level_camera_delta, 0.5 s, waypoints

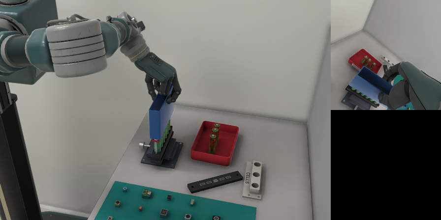R -7 565 957, 0 100 0, 97 0 -24, 27, tips 15 26 124, 23 68 125, 6 68 125, -10 42 56, -22 42 51. Base. Camera 1568, 0 54 84, 100 0 0

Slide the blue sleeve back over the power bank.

R500542500500500500485t501514496i499493498m500493498r499500501l501499501 B500500500
